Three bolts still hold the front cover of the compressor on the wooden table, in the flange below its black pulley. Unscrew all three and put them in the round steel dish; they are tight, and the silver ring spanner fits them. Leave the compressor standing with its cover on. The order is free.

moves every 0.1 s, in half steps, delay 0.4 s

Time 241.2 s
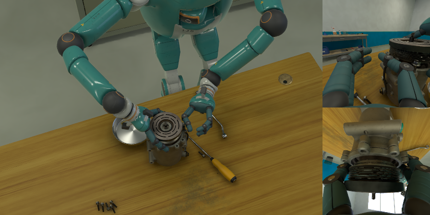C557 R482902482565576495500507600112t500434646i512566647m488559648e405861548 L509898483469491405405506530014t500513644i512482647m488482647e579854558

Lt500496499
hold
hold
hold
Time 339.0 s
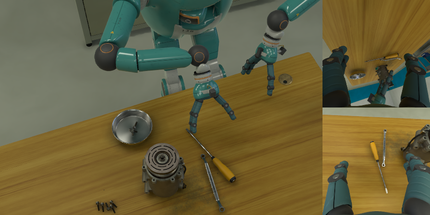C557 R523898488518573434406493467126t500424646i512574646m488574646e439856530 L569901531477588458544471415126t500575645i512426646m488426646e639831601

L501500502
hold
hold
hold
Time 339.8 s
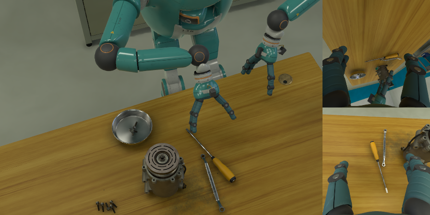C557 R524898488518573434406493467126t500424646i512574646m488574646e439856530 L569901531477588458544471415126t500575645i512426646m488426646e639831601

done
